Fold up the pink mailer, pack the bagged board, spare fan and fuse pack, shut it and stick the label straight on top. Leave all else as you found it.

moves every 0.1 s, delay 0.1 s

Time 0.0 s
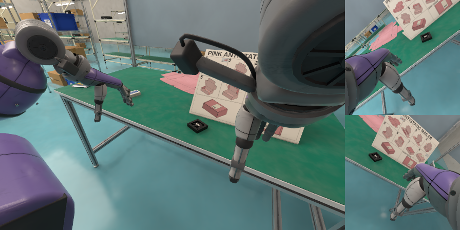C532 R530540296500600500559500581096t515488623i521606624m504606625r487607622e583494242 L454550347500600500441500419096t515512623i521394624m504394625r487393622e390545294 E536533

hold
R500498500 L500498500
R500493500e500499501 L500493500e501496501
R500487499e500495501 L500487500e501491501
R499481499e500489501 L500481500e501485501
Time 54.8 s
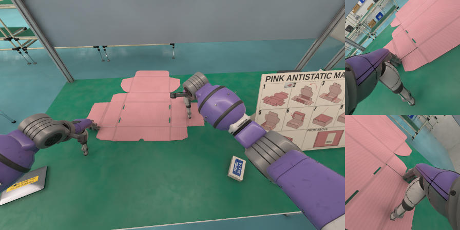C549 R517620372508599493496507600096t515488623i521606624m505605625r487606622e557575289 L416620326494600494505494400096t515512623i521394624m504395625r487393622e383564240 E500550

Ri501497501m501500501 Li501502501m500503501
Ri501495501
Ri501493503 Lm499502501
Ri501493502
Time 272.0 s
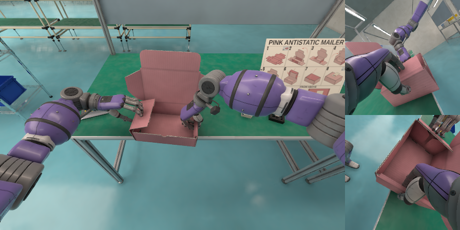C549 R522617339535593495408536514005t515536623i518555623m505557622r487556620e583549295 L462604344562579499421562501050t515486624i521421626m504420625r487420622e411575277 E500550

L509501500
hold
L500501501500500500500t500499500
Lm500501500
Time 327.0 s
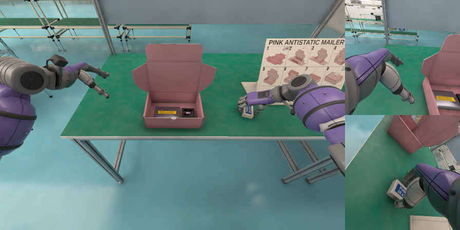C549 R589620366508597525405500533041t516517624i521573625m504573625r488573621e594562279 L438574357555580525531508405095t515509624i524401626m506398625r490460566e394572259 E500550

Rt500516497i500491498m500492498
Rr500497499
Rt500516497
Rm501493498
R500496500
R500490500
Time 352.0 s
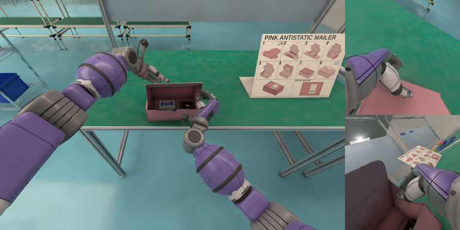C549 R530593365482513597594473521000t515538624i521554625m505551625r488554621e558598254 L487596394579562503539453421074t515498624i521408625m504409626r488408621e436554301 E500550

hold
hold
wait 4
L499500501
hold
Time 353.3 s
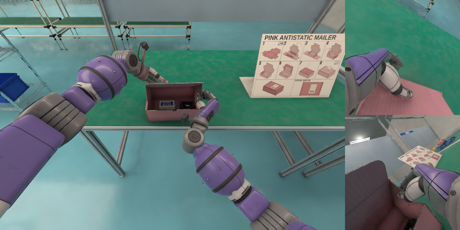C549 R530593365482513597594473521000t515538624i521554625m505551625r488554621e558598254 L488598393579562503540453421074t515498624i521408625m504409626r488408621e435555301 E500550

R500500499t500498500i500501500m500502500r500502500 L507501498500498500500
R501499492t500498500i500502500m500503500r500503500e507500496 L506501499500498500500
R504498483t500497500i500502500m500503500r500504500 L505501498499498500500
R506496470t500492500i500509500m500512500r500509501 L505500498t499500500
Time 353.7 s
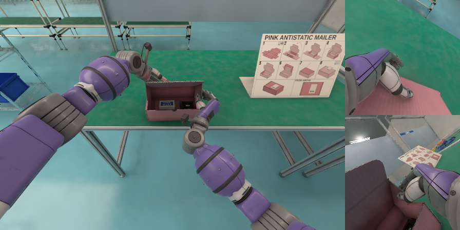C549 R530593364482513597594472521003t515536624i521556625m504553625r488556621e559598253 L490598393579562505542453423074t516498624i521408625m504409626r488408621e435555300 E500550

R508493460500500499500t500487500i500513500m500514500r500514501
R504487457501499492500t500488500i500513500m500515500 Lt498501500
R498481460502499483500t500493500r499507500
R491477474502499476500i500503500e517496491
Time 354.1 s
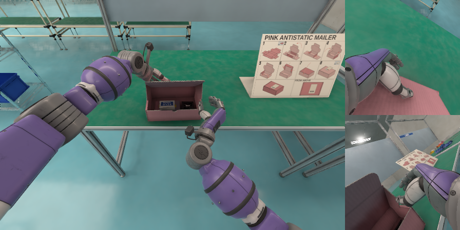C549 R532590349482514597592469522028t515524624i521569625m504567625r488569622e566600242 L492598392579562505543452424073t516497625i521408625m504409626r488408621e436555301 E500550

R486476488502498472500
R483475496503498470500r500501500 Lt497501500
R482475497503498469500 Lt497501499
R482475496503498470500 L500501500
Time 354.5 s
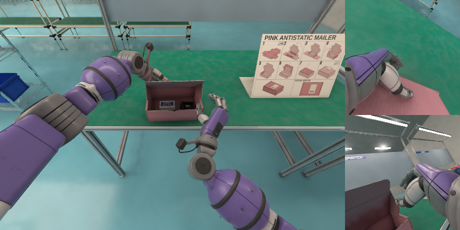C549 R527581342486518597574436523035t515522624i521572625m504571625r487572621e571598241 L492598392579562505543452423074t516498625i521408625m504409626r488408621e436555300 E500550

R482475496503498469500
R482475496502497469500e513493513
R481476497502497469500e513492515
R478477498502498470500e508493516 Lt496500500
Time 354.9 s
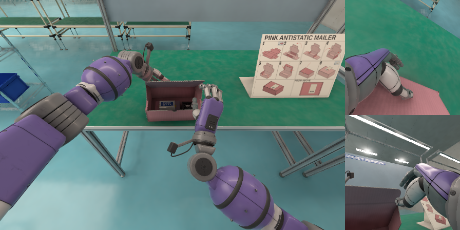C549 R520571340491521597539411522035t515522624i521572625m504571625r487572621e575596245 L492598392579562505543452424075t516498624i521408625m504409626r488408621e436555301 E500550

R472479499503498472500
R458489503502498480500 Lt496499500
R446500508501499489500
R446506510e454507519 Lt496499500
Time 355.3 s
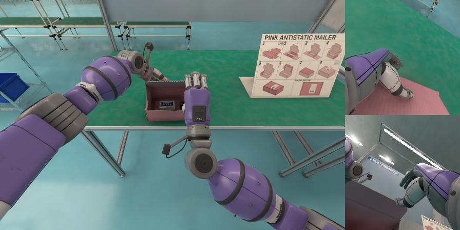C549 R508563340497520598503402520035t515522624i521572625m504571625r487572621e573595252 L492598392579562505543452424075t515498624i521408625m504409626r488408621e436555301 E500550

R456506508
R476504504500499500500
R491502501
hold
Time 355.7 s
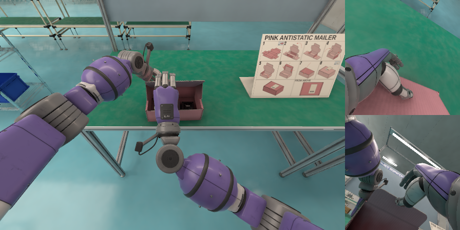C549 R490565343497520598499402520035t515522624i521572625m504571625r487572621e558597258 L492598392579562505543452424075t515498624i521408625m504409626r488408621e436555300 E500550

Lt496499500
R501501502499500500500
R501503511494500500500 L500500499500499500500
R501505519490500500500 L500500499499499500500
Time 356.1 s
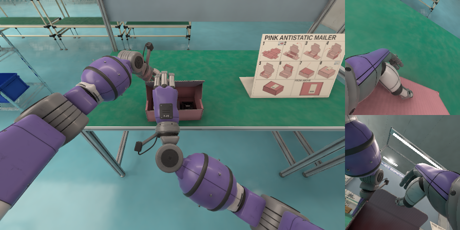C549 R490566344497521598499402521035t515522624i521572625m504571625r487572621e558597258 L492598392579561505543452424074t515498624i521408625m504409626r488408621e436555301 E500550

R500506519491500500500 L500500499498499500500
R500508516495500500500 L500500499498498500500t496500500
R499510512
R499509511
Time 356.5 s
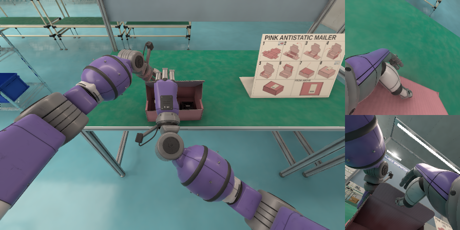C549 R491569351497531595499405531035t515522624i521572625m504571625r487572621e556596260 L492598392579561506545449426073t514497625i521408625m504409626r488408621e436555301 E500550

R500506507 Lt498501500
hold
hold
hold
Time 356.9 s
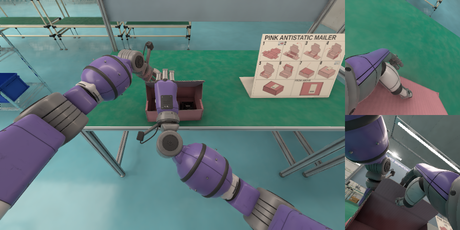C549 R490571354497531595499405531035t515522624i521572625m504571625r487572621e555596261 L492598392579561506545449426074t514497625i521408625m504409626r488408621e436555301 E500550

Lt499501500
Rt500503500i500497500m500498500r500497500
Rt500505500i500495500m500495500r500495500
Ri500495500 Lt499501499
Rt500504500i500495500m500495500r500495500
Rt500504500i500495500m500495500r500495500 Lt500501499
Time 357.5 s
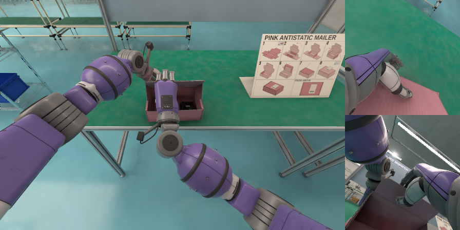C549 R490571354497531595499405531026t515526624i521567625m504567625r487568621e555596261 L492598392579561506545450426074t514497625i521408625m504409626r488408621e436555301 E500550

Rt500504500i500495500m500495500r500495500
Rt500504500i500495500m500495500r500495500 Lt500501500
Rt500504500i500494500m500495500r500495500
Rt499504500i500494500m500495500r500499500
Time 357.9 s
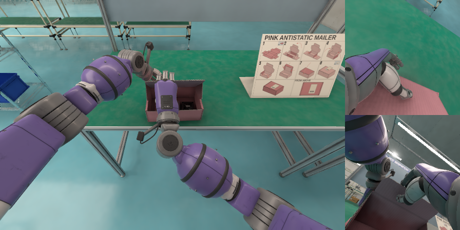C549 R490571354497531595499405531016t516530624i521561626m504562625r487563622e555596261 L492598392579562506545450426074t514498624i521408625m504409626r488408621e436555301 E500550

Rt499504500i500494500m500495500r500501500 Lt500501500
Rt500504500i500499500m499497500
Rt500504500i500500499m500501499
Rt500504500
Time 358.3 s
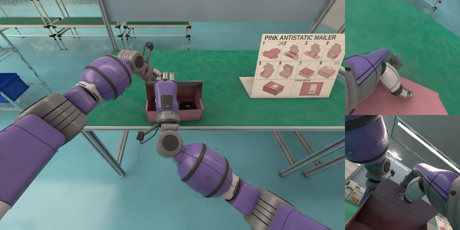C549 R490571354497531595499405531006t515535624i521557626m504557626r487562622e555596261 L492598392579562506545450426075t515498624i521408625m504409626r488408621e436555301 E500550

Rt500504500m500501500 Lt501500500
Rt500504500
Rt500504500m500501500 Lt500499500
Rt500505498i499497499m500499499r500499500
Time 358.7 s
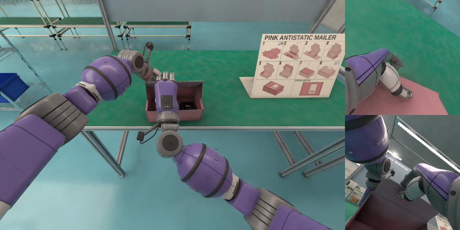C549 R490571354497531595499405531003t515540624i521558625m504559625r487562622e555596261 L492598392579562506545450426075t515498624i521408625m504409626r488408621e436555301 E500550

Rt501512495i499492497m500497498r500498499
Rt502518491i499487495m500494497r500497499
hold
Rt502516493m500494498
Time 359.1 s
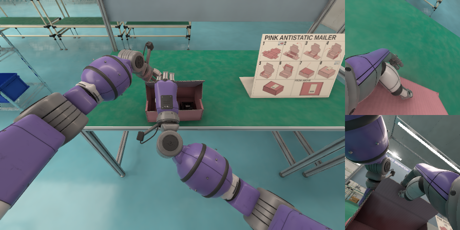C549 R490571354497531595499405531000t515543623i521557625m504558624r487561621e555596261 L492598392579562506545450426074t515498624i521408625m504409626r488408621e436555301 E500550

Rr501498500
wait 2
R500500500501500500500
R501502499510500500500 L500499499499499500500
R501505498520500501500m501495498r500498499e506496507 L500499498498499500500
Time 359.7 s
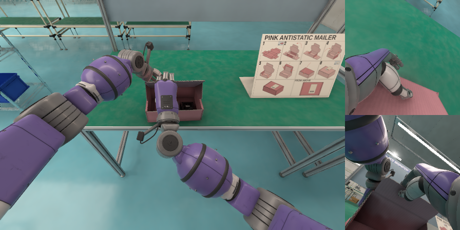C549 R490571354497530595499404530000t515543623i521556625m504557625r488560621e555596261 L492598392579562506545450426074t515498624i521408625m504409626r488408621e436555301 E500550

R501510498525500501500 L500499499498499500500
R500512498527500501500 L500499500499499500500
R500516499527500501500 L500498501499499500500
R499517500525499501500 L499498501498499500500
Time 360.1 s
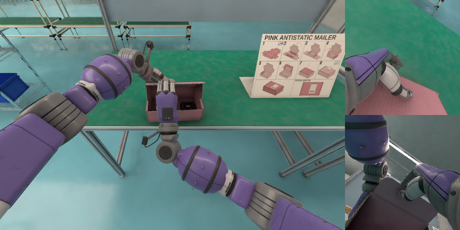C549 R491573353497495600500400495000t515543623i521557625m504558625r488560622e556594265 L492598391579562506546448428074t515498624i521408625m504409626r488408621e436555301 E500550

R499516502517499500500
R499514504507500500500
R500514505t502515494i499486495
R501514507 Lr499504501
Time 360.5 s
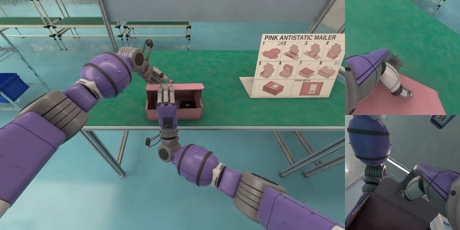C549 R490578353496475597501403475000t515544623i521558625m504558625r488561622e550592270 L491597392579562506546447429074t515498624i521408625m504409626r489403621e436554301 E500550

R501515509t502513495m500493497r500496498 Lr498507501
R500515511 Lr497509501
R500515512t502509496i499484494m500491496 L501502499499499500500r497512501
R500513512 Lr497513501
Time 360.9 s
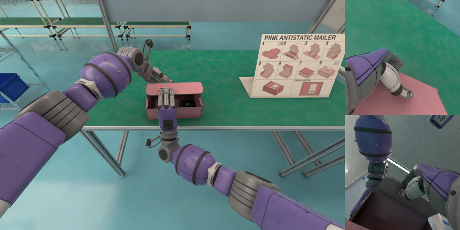C549 R490583355496474597501403474000t515546622i521559626m504559625r487560621e546591271 L491597392578562506546448428074t515498624i521408625m504409626r489401621e436554301 E500550

R500510510t503511496r500498500 Lr497514501
R500506508t503513494i500486494m501494497 Lt499500500r497515501
Lr497516501
R501502504t503515494i500488495m501495498 Lt498500500r497516501
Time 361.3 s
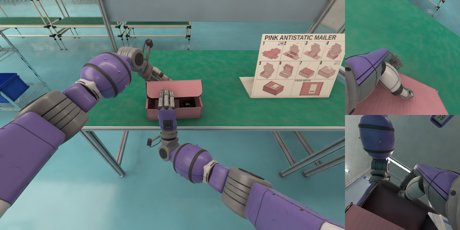C549 R490586357496474597501403474000t515543623i520556625m504557624r488558621e542590273 L491597392579562506547448428074t516498624i521408625m504409626r488404621e436554301 E500550

Lr498515500
Lt498500501r499515500
R500501503 Lt497499501
Lt497499500
R500500502
